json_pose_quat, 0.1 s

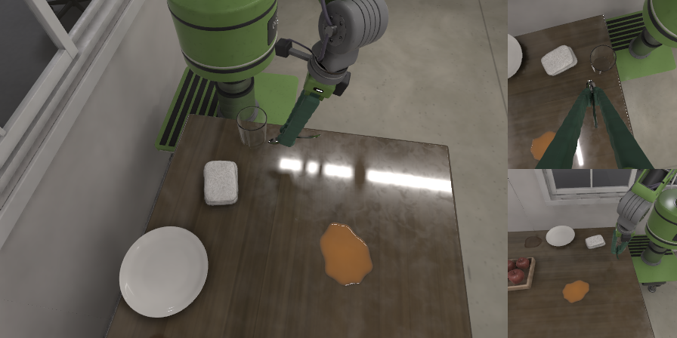R 313 -469 121, -26 2 -97, 9 100 0, 3. Camera 345 -920 742, -13 48 -87, 98 19 -5
{"arm": {"position": [0.313, -0.469, 0.121], "rotation": [0.131, -0.045, -0.990, -0.006], "gripper": 0.003}}

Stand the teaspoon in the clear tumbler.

{"arm": {"position": [0.300, -0.462, 0.142], "rotation": [0.049, -0.041, -0.998, -0.003], "gripper": 0.000}}
